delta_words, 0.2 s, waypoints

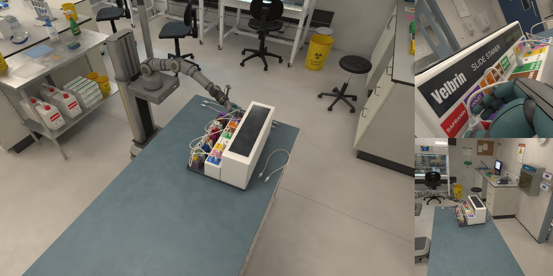R 194 972 1139, 92 31 -22, -24 0 -97, 22, tips 13 22 104, 21 55 106, 6 58 105. Base. Camera 1977, -1 72 69, 100 1 0

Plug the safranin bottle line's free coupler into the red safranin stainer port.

R left 2 up 2 tipaway 0 open 14t499494500i498511498m499504500 B500500500
